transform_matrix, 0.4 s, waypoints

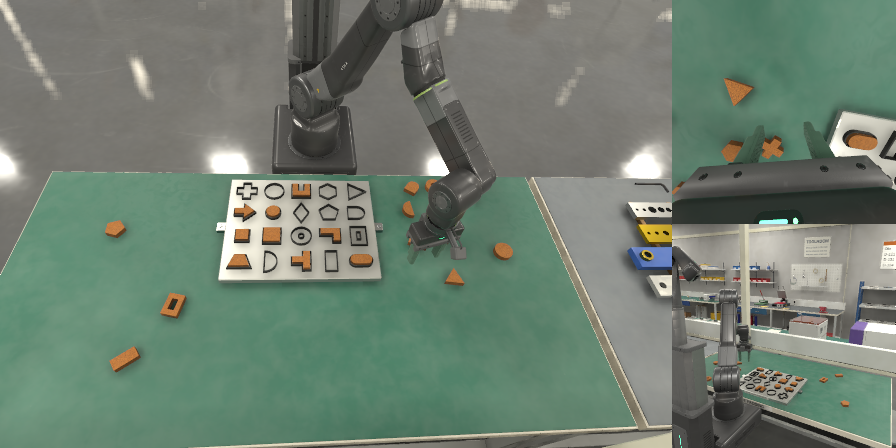R 523 247 67, 0 -1 -100, 27 -96 0, 55. Base. Camera 1004 -47 853, -59 9 -80, 6 100 7
matrix: 0.962 0.272 -0.004 0.523 0.272 -0.962 -0.006 0.247 -0.005 0.004 -1.000 0.067; gripper: 0.055
base: 0.000 0.000 0.000

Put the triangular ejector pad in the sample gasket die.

matrix: 0.927 0.375 -0.004 0.559 0.375 -0.927 -0.004 0.326 -0.005 0.002 -1.000 0.062
